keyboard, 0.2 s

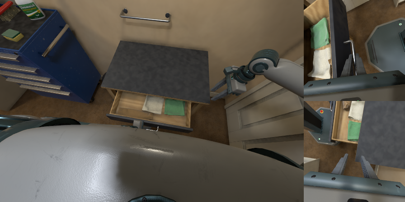R 351 561 298, -18 98 2, 16 1 99, 49. L -22 805 145, 47 85 23, -16 33 -93, 12. Base. Camera 1472, 0 91 41, 100 0 0

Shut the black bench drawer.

L> d3 w21 x12
